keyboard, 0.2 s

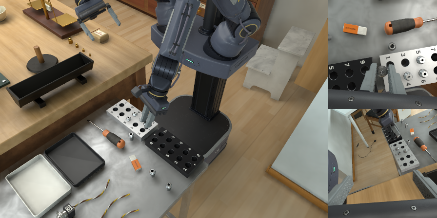R -216 524 915, 59 56 -58, -78 22 -58, 110. L -44 694 592, -28 94 -18, -54 0 84, 20. Camera 787, 2 73 69, 100 -3 0

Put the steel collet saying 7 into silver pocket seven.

L> a35 w32 e5 x6
